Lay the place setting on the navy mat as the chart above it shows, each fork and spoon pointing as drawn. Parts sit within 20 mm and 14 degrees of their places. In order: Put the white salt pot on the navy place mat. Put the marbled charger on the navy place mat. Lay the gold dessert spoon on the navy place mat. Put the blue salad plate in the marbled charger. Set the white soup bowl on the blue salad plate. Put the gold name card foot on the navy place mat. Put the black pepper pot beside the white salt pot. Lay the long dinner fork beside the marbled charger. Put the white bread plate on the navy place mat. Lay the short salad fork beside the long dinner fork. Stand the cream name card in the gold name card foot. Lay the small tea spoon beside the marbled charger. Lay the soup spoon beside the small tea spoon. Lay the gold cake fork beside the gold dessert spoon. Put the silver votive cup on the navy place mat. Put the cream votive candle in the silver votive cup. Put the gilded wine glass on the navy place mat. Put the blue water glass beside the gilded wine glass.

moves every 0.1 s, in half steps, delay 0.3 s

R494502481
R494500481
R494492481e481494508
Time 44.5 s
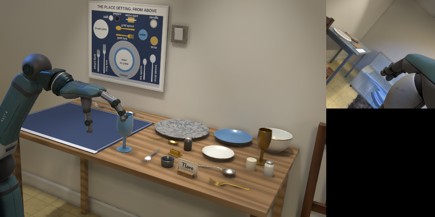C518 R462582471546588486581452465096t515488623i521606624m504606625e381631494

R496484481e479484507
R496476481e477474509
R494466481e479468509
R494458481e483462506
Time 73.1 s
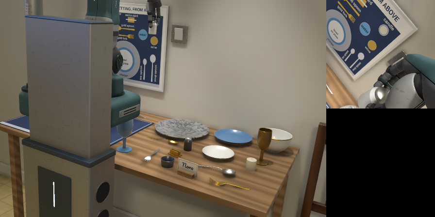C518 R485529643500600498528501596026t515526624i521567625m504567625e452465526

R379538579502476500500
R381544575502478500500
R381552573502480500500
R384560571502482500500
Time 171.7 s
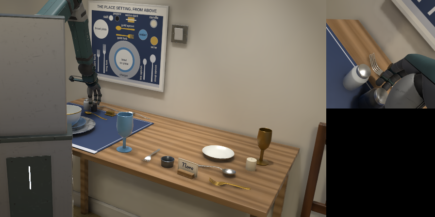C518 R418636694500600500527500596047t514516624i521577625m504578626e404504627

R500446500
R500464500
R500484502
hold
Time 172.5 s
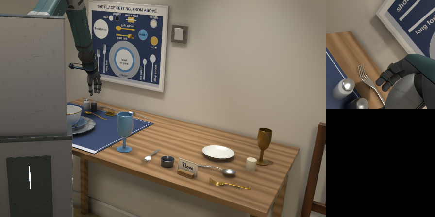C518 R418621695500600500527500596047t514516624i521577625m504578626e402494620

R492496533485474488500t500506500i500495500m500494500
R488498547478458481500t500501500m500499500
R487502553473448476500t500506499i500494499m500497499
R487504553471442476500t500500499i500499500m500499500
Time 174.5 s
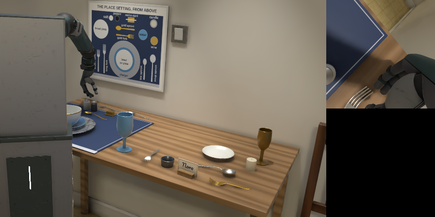C518 R413631723554583484432554550030t515524624i521569626m504570625e396533641

R500542500
R500542500
R500534500
R500522500
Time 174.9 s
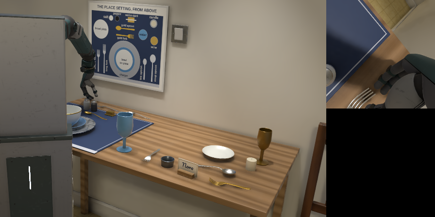C518 R413636723554583484432554550030t515524624i521569626m504570625e396536641

R500512498
hold
Ri501502500
Ri501503500
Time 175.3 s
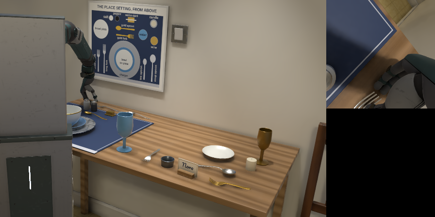C518 R412642723554583484432554550029t515524624i521568625m504570625e396541642

Rt500506500i501496500m500495500
R502504498i500497501
Ri500497501m500495500
R502504500t500505500i500496500m500495500
R502504498i500495500m500495500
R502504498t500504500i500495500m500495500
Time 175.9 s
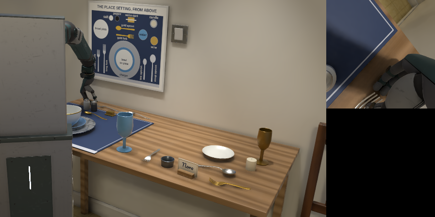C518 R413643723554583484432554550022t515528625i521564625m504566625e396542642

Rt500505500i500496500m500495500
Rt499505500i500495500m500495500
Rt499505500i500495500m500495500
Rt500505500i500495500m500494500
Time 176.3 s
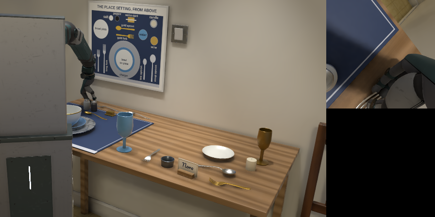C518 R413643722554583484432554550011t516533625i521558625m504560625e396542642

Rt500501500i500498500m500499500
Rt501508497i499496498m500498498
Rt502516494i499492496m501496497
Rt502520491i499489494m501494496
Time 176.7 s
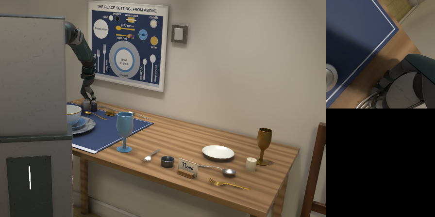C518 R413643722554583484432554550001t515538625i521553626m504555626e396542642

R500498500t502518493
R500488500i499488495m500493497
R500474500
R500452500
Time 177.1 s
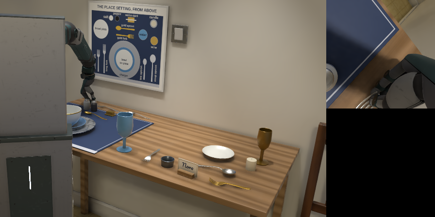C518 R413643722554583484432554550000t515540624i521552625m505554625e396542642

R500436500
R498434500
R498446500
R500468500
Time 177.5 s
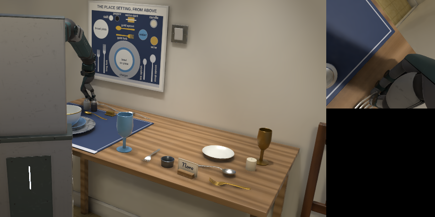C518 R413638723554583484432554550000t515540624i521552625m504553625e396537642

hold
hold
hold
R498480500
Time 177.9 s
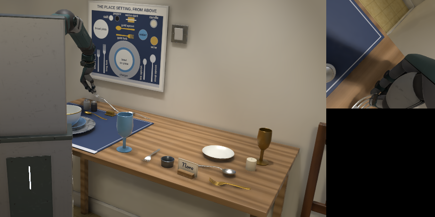C518 R413626723554583484432554550000t515540624i521551625m504552625e396529640

R494456497500502500500
R481432491497516504500
R464420483497532506500
R444432468495548509500
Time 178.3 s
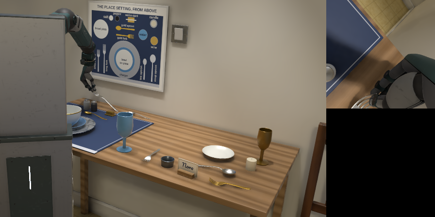C518 R413623722554583484432554550000t515540624i521551625m504552624e395528640

R430454452492560511500
R429476444492566511500
R434492437493568509500
R441498430491568509500
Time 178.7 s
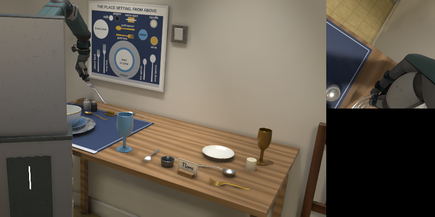C518 R400608715540585465449552568000t515540624i521551625m504552624e391513635

R445500424491566507500
R446502416491566505500
R452508407491566505500t502519492m500496498
R456520401494562503500
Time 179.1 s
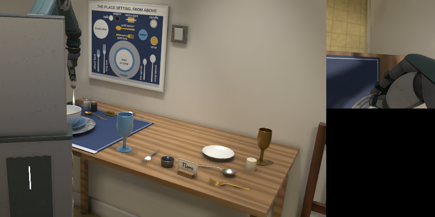C518 R388607701515584448480554582000t515540624i521551625m504552624e387504630

R464534403494556501500
R472556418494548501500
R482574437494538501500
R491570464496520499500
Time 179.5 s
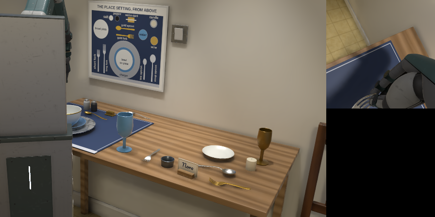C518 R376610680487582444518558580000t515540624i521551625m504552624e384493621

R498550486
R501526496
R500508500500500500500
R500500502
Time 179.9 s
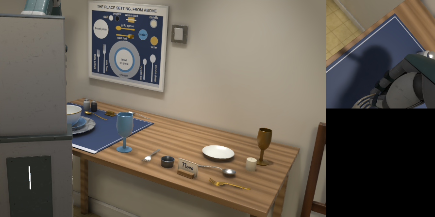C518 R373624669474580446535560572000t515540624i521551625m504552624e382493621

hold
R500502500
R500522500500498500500
R498542500
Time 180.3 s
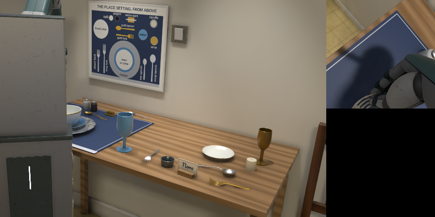C518 R373626669474580446535560572000t515540624i521551625m504552624e382495623

R498556498500498500500
R500558498500498500500
R500544498500498500500
R500528500
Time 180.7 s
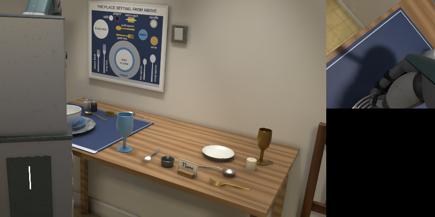C518 R372632669474580446534560572000t515540624i521551625m504553625e382498625

R500514500
Rt501518493
hold
hold
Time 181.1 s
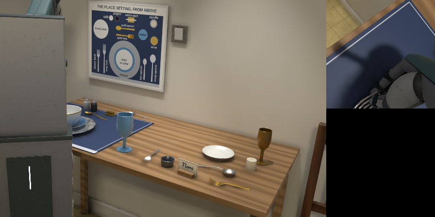C518 R372641668475580445533560572000t515540624i521552625m504553625e381505630

Rt500509497i500494498m500497499
Rt501500500i500499500m500499500
Rt500498500i500502500m500502500
Rt500496500i500504500m500504500
Rt500490500i500512500m500512501
